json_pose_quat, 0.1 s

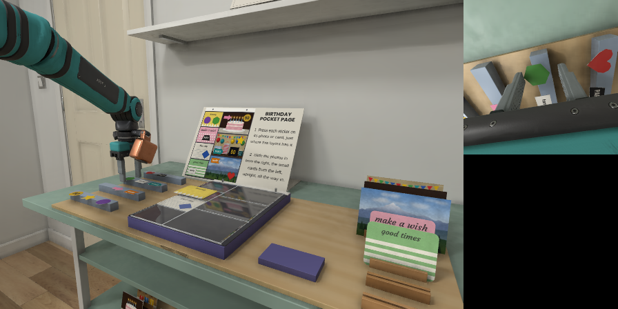R 778 102 39, 0 0 -100, 96 -28 0, 52. Camera -8 -464 288, 95 26 -19, 26 -97 0
{"arm": {"position": [0.778, 0.102, 0.039], "rotation": [0.000, -0.799, -0.602, 0.000], "gripper": 0.052}}

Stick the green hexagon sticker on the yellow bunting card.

{"arm": {"position": [0.779, 0.103, 0.039], "gripper": 0.050}}
